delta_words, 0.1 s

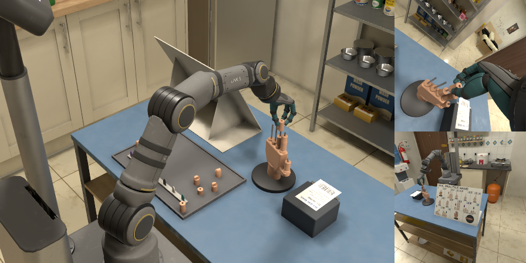R 239 882 1240, 1 100 -4, 92 0 40, 10, tips 12 29 105, 21 50 105, 5 53 105. Base. Camera 1111, 0 59 80, 100 0 0

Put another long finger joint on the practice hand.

R down 19 close 10t501509497i499495498m500495498 B500500500
